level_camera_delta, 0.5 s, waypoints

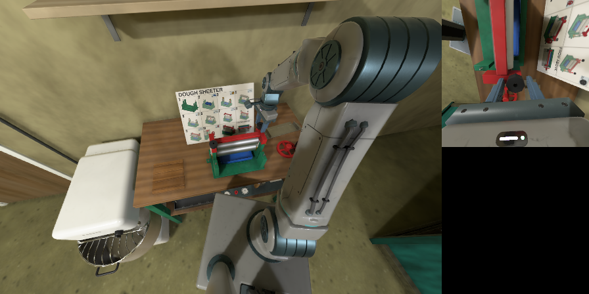R 190 532 477, 0 100 0, -30 0 95, 48. Base. Head 11 56. Camera 735, 0 83 55, 100 0 0

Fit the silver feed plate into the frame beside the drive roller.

R501487500500499500500 B500500500
